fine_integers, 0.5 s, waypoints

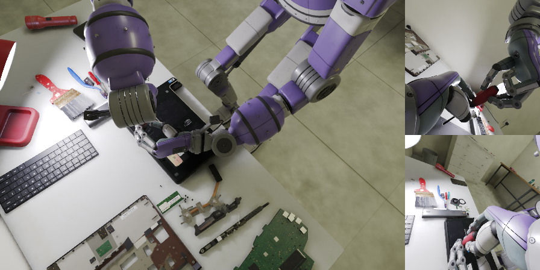R 494 -11 156, 3 2 -100, -64 -76 -3, 14, tips 15 33 124, 24 62 125, 6 62 125, -10 41 57. L 497 -13 107, 21 -98 -2, -98 -21 -5, 10, tips 15 -30 124, 21 -55 126, 4 -54 125, -10 -35 99. Base. Camera 655 340 788, -35 -30 -89, -76 65 8
49375,-1062,15638,-29228,10665,-292,1388,1495,3282,12386,2379,6169,12476,592,6170,12472,-984,4138,5693,49692,-1311,10686,13588,-11524,13889,955,1496,-2998,12420,2109,-5458,12591,394,-5449,12516,-959,-3454,9916,0,0,0

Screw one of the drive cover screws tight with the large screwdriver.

49312,-1175,15283,-23083,20777,-149,0,1785,5923,11334,2202,5004,12079,536,4824,11922,-985,4239,5600,49692,-1313,10665,13588,-11511,13897,822,1491,-2928,12420,2042,-5218,12415,385,-5498,12512,-960,-3470,9896,-1,20,0
